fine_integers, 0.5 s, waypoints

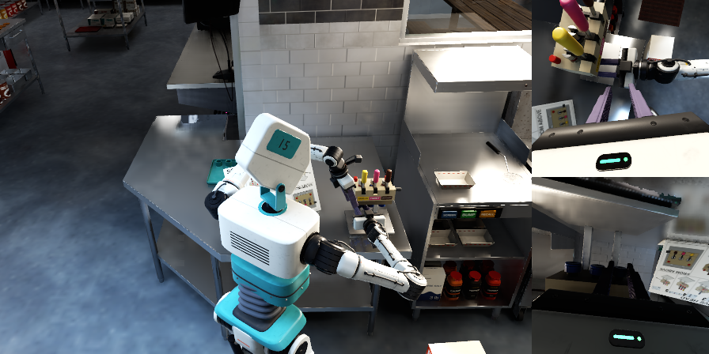R 606 -74 102, 72 67 -19, -68 73 0, 30. L 461 -105 236, 32 -20 -93, -54 -84 0, 40. Base. Camera -924 -776 1397, 64 52 -56, 61 -79 -4
60551,-7386,10226,-6563,16665,5421,2965,46100,-10463,23572,28628,-8465,5596,3988,0,0,0

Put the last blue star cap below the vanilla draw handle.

60643,-7552,10000,-9063,15841,7395,105,46119,-10370,23559,28621,-8446,5580,3988,13,22,8
